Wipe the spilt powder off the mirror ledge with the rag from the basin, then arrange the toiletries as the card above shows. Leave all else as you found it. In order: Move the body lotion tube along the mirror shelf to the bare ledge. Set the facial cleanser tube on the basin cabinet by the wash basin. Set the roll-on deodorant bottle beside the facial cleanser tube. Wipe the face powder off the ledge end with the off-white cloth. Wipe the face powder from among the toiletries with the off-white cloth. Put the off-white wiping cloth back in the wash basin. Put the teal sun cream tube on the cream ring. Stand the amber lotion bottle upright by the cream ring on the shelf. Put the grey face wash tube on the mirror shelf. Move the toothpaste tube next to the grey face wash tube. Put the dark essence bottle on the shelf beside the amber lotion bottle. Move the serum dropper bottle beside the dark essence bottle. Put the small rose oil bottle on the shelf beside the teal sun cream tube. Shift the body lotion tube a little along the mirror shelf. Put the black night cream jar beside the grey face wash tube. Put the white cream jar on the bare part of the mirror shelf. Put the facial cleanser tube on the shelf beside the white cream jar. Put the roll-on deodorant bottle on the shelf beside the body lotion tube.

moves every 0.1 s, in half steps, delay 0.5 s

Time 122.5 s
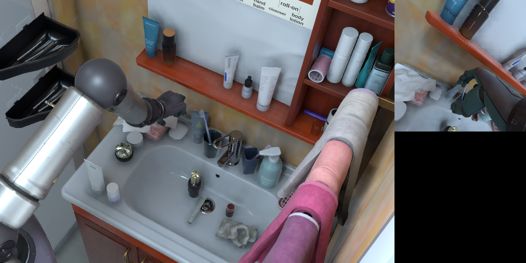C554 R491807492518597518555475580050t515514624i524579625m506579625r490540566l479539560e458688416

R500518506486478451500
R499518508486478451500
R502518507486478451500
R502518507486480453500
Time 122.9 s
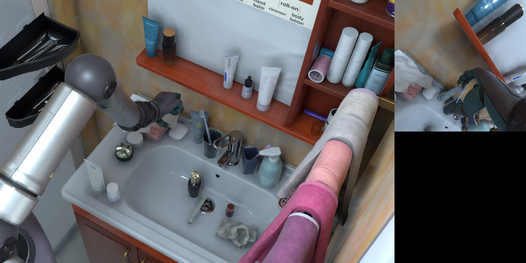C554 R492810494539591516536469588050t515514624i524579625m506579625r490540566l479539560e452692422

R502518507486480453500
R502518507486480453500
R502520507484482451500
R504518508484482451500
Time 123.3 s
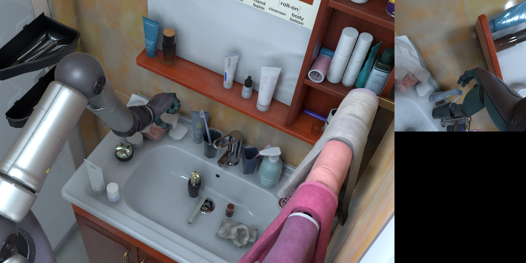C554 R493812495559579515517469594050t515514624i524579625m506579625r490540566l479539560e444698428

R504520506484482451500
R506520506486482451500
R507520504486482451500
R507520504486482453500
